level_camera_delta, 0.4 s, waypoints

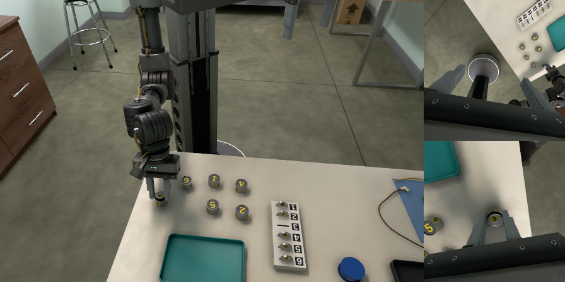R -142 641 482, -2 98 -20, -99 0 11, 31. L 215 256 659, 0 100 0, -83 0 -56, 110. Camera 1483, 0 68 73, 100 0 0

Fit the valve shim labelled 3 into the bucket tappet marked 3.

R500503501500500500499 L500501500
